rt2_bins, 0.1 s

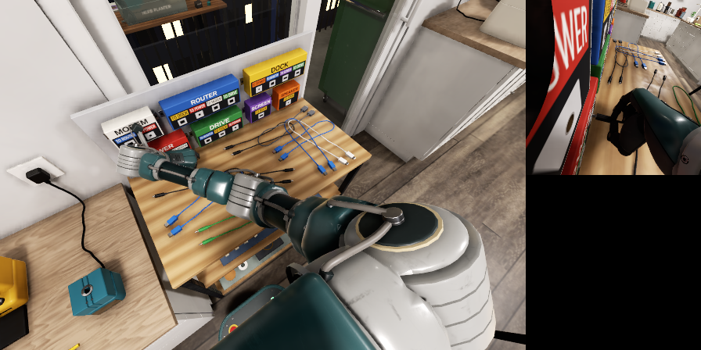R 628 -75 44, 37 -9 -92, -24 -97 0, 0, tips 16 38 106, 19 53 108, 7 45 63, -11 43 56, -22 42 51. Base. Head -34 57. Camera 111 -41 663, 44 -30 -84, -57 -83 0

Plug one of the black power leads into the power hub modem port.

0 129 128 130 128 127 131 255 129 130 126 129 125 126 128 128 128 128 128 128 128 128 128 128 128 128 128 128
